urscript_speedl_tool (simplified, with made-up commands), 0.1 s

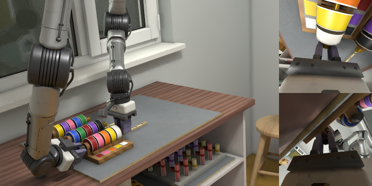R -253 578 1222, 53 30 79, -62 -51 60, 18. L -111 573 1361, 0 100 0, -72 0 70, 18. Camera 628, -3 31 95, 100 10 0

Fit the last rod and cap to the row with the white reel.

right: speedl(in_tool([0.000, 0.000, 0.000, 0.03, 0.00, -0.03]), a=5)
right: rq_move(167)
left: speedl(in_tool([0.000, 0.000, 0.000, 0.00, 0.00, 0.00]), a=5)
left: rq_move(166)
